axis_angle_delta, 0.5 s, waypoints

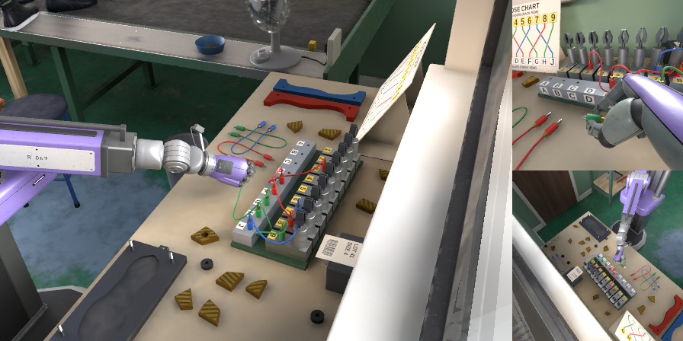R 614 402 61, 4 71 -71, 100 1 7, 0, tips 16 37 121, 16 62 122, 7 33 71, -8 29 65, -17 31 57. Base. Camera 1142 -647 962, -34 71 -61, 92 40 -4

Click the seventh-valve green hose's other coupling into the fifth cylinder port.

position: -0.1 -0.1 3.4; rotation: -0.72 -0.50 0.48 6.6; thumb: 0.1 0.6 -0.2; index: 0.0 -0.6 -0.1; middle: 0.0 0.0 0.1; ring: 0.0 0.0 -0.2; little: 0.1 0.0 0.1
base: 0.0 0.0 0.0
